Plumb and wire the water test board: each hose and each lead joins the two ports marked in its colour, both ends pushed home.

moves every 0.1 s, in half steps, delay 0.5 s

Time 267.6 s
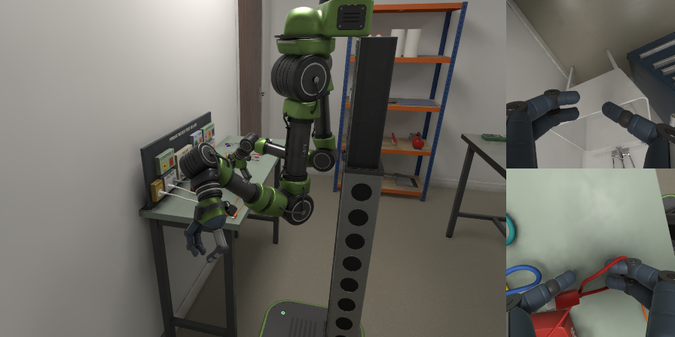C521 R484663620499600499579500438034t500474630i512525630m488525631e577615575 L472620414484596475569493428027t500522629i512479631m488479630e532616474

hold
hold
hold
R502472506t500504500i500496500m500496500
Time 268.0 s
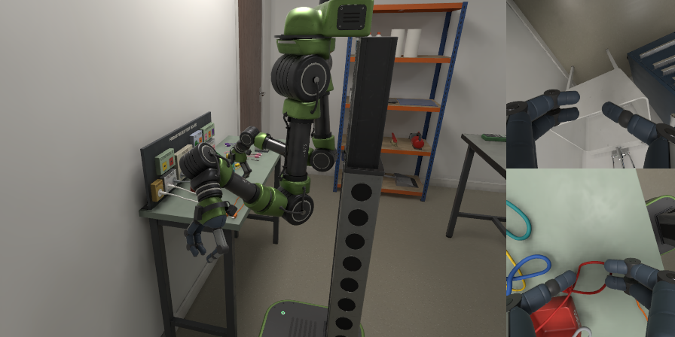C521 R484657620499600499579500438034t500474630i512525630m488525631e576615575 L472620414484596475569493428027t500522629i512479631m488479630e532616474

R497446511500504500500t500502499i500499500m500498499
R491422526501528502500t500503500i500497500m500497500
R486414538500554500500t500502499m500498499
R484418544500576500500t500505498i500497499m500497499
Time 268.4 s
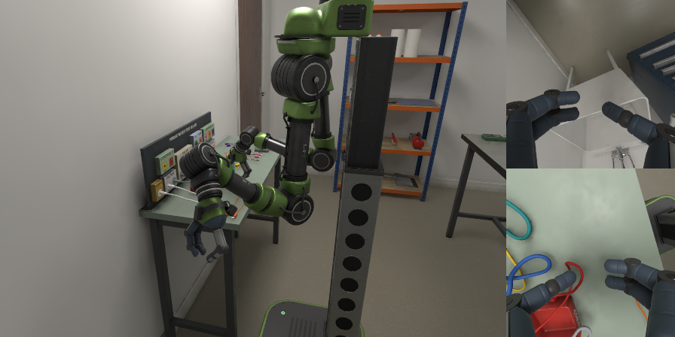C521 R484657620499600499579500438034t500474630i512525630m488525631e576615575 L472620414484596475569493428027t500522629i512479631m488479630e532616474

R482424545500584500500t500501500i500499500m500499500
R480430546500586500500
R482434545500584500500
R483440541500570500500
